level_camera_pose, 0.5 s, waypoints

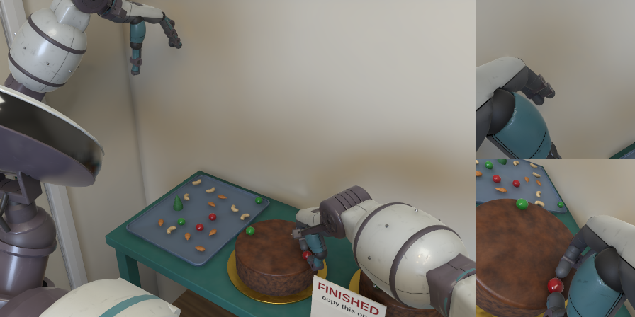R 150 804 890, -1 100 4, -21 -5 98, 13, tips 24 34 133, 26 79 135, 9 55 82. L -217 437 1245, 13 98 18, -63 22 -74, 119, tips 22 14 152, 30 -130 154, 6 -130 154. Camera 1726, -1 52 86, 100 2 0
R537701472499600504479495598013t500500500i500500500m500500500 L446609561513598518437522426119t500500500i500500500m500500500

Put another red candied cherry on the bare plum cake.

R532692477499600504479496598014t501500500i500503500m500500509
